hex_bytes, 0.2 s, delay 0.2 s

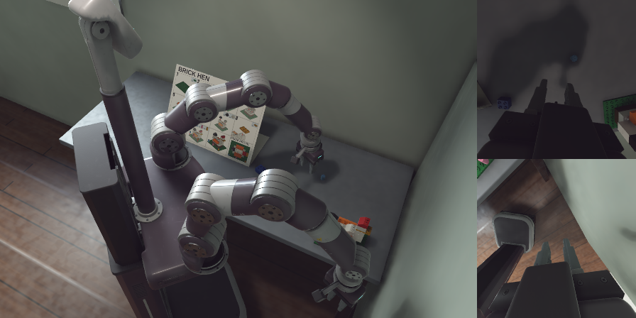R 272 1081 435, 0 100 -1, 64 -1 -77, 27. L 268 1163 985, 10 99 9, 60 1 -80, 37. Base. Camera 1252, 0 75 66, 100 0 0

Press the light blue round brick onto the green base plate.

800800800800800800B5985E84A8847FE83C7F09AB800800800
